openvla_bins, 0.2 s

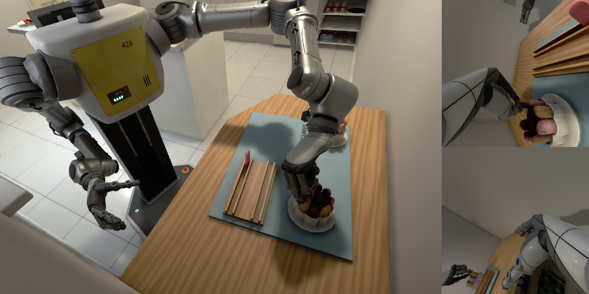R -261 149 605, 99 0 -17, -11 76 -64, 104, tips 9 -10 133, 25 112 135, 7 113 135, -11 113 131. L 197 113 508, 26 94 24, 89 -33 32, 0, tips 17 -39 134, 17 -62 136, 7 -47 74, -11 -45 66. Base. Camera 1420, -9 -69 -72

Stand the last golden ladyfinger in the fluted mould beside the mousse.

128 128 128 128 128 128 255 128 128 128 128 128 128 128 128 128 128 128 128 128 132 133 130 130 125 0 128 128 128 128 128 128 128 128 128 128 128 128 128 128 128
